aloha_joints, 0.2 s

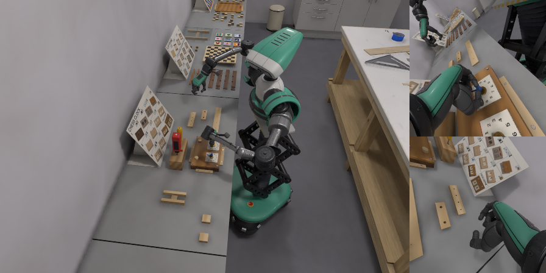R joints 95 101 -90 135 83 -54 11, 390 -300 995, 1 -1 -100, 90 43 0, 16, tips 17 25 107, 17 69 108, 6 43 74, -10 41 66, -22 39 60. L joints 69 58 -72 111 112 -69 -64, 380 113 921, -3 -6 -100, 30 95 -7, 2, tips 16 -34 106, 18 -57 108, 6 -44 69, -10 -41 62, -21 -40 56. Torso joints 270. Base. Camera 661 1355 2155, -14 -72 -68, -98 18 1
[1.200, 1.016, -1.263, 1.931, 1.949, -1.212, -1.119, 0.02, 0.016, -0.034, 0.106, 0.018, -0.057, 0.108, 0.006, -0.044, 0.069, -0.010, -0.041, 0.062, -0.021, -0.040, 0.056, 1.663, 1.762, -1.565, 2.353, 1.444, -0.935, 0.189, 0.17, 0.017, 0.025, 0.107, 0.017, 0.069, 0.108, 0.006, 0.043, 0.074, -0.010, 0.041, 0.066, -0.022, 0.039, 0.060, 0.270, 0.000, 0.000, 0.000]

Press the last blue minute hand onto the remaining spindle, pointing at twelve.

[1.200, 1.011, -1.263, 1.926, 1.951, -1.219, -1.127, 0.01, 0.017, -0.035, 0.106, 0.018, -0.056, 0.107, 0.006, -0.044, 0.069, -0.010, -0.041, 0.062, -0.021, -0.039, 0.056, 1.663, 1.761, -1.565, 2.353, 1.444, -0.935, 0.189, 0.17, 0.017, 0.025, 0.107, 0.017, 0.069, 0.108, 0.007, 0.044, 0.073, -0.010, 0.040, 0.065, -0.021, 0.039, 0.060, 0.270, 0.000, 0.000, 0.000]
